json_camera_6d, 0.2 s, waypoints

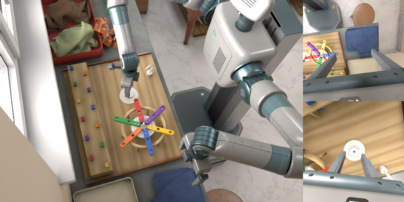R -114 -58 1579, -7 46 89, 22 -86 46, 56. L 138 233 1131, -7 46 89, 29 86 -42, 128. Base. Camera 1465, 7 -46 -89
{"right": {"position": [-0.114, -0.058, 1.579], "rotation": [-0.972, -0.231, 0.038, 0.222, -0.858, 0.464], "gripper": 0.056}, "left": {"position": [0.138, 0.233, 1.131], "rotation": [0.954, -0.226, 0.195, 0.289, 0.861, -0.418], "gripper": 0.128}, "base": [0.000, 0.000, 0.000]}

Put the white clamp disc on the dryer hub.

{"right": {"position": [-0.117, -0.048, 1.601], "rotation": [-0.972, -0.231, 0.037, 0.222, -0.857, 0.465], "gripper": 0.056}, "left": {"position": [0.138, 0.233, 1.131], "rotation": [0.954, -0.226, 0.195, 0.290, 0.860, -0.420], "gripper": 0.128}, "base": [0.000, 0.000, -0.001]}
